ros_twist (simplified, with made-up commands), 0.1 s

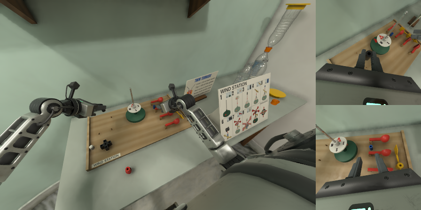R 517 -255 121, 75 14 -64, 18 -98 0, 39. L 585 54 178, 48 -59 -65, -77 -63 0, 17. Base. Head -26 43. Camera 115 -36 548, 66 -32 -68, -43 -90 0

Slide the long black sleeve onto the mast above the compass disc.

right_twist: {linear: {x: 0.000, y: 0.000, z: 0.000}, angular: {x: 0.00, y: 0.00, z: 0.00}}
right_gripper: {position: 0.039}
left_twist: {linear: {x: 0.046, y: -0.153, z: 0.155}, angular: {x: 0.00, y: 0.00, z: 0.00}}
left_gripper: {position: 0.000}
cmd_vel: {linear: {x: 0.000, y: 0.000}, angular: {z: 0.00}}
head: {pan: 0.00, tilt: 0.00}
